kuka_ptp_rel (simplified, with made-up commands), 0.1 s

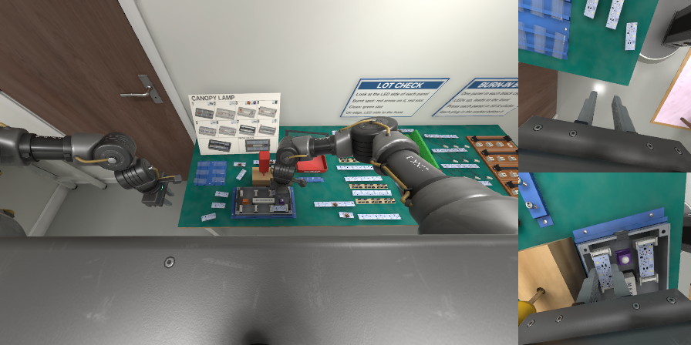R joints 65 11 -110 87 -64 -23 75, 422 -92 37, 0 0 -100, -100 0 0, 24. L joints 82 54 -120 124 -60 -24 -115, 352 349 142, 1 0 -100, -100 0 -1, 28. Torso joints 865. Base. Camera 116 0 782, 48 0 -88, 0 -100 0

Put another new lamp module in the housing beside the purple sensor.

R: PTP_REL {A1 -0.34, A2 -0.17, A3 -0.12, A4 -0.97, A5 0.50, A6 0.15, A7 -0.78}
R: GRIP(18.2)
L: PTP_REL {A1 0.01, A2 -0.10, A3 0.03, A4 -0.19, A5 -0.01, A6 0.16, A7 -0.05}
